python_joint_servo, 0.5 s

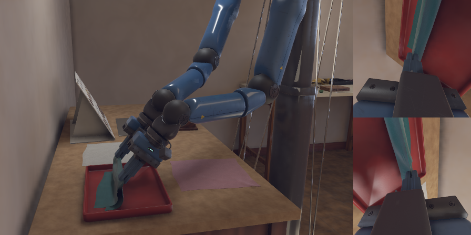R joints -42 33 43 -36 -53 -28, 616 132 83, 64 -5 -76, 76 -5 64, 2. L joints 15 10 79 15 -51 -114, 629 311 83, 65 -5 -76, -76 5 -65, 2. Torso joints 801. Base. Camera 745 1163 460, -29 -93 -24, -96 29 1
right.servo_j([-0.738, 0.582, 0.758, -0.627, -0.917, -0.488])
right.gripper.move(0.002)
left.servo_j([0.254, 0.179, 1.377, 0.267, -0.895, -1.991])
left.gripper.move(0.002)
torso.move(0.801)
base.move(0.000, 0.000, 0.000)

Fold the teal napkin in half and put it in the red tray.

right.servo_j([-0.766, 0.548, 0.754, -0.655, -0.902, -0.430])
right.gripper.move(0.000)
left.servo_j([0.269, 0.130, 1.379, 0.290, -0.854, -2.027])
left.gripper.move(0.004)
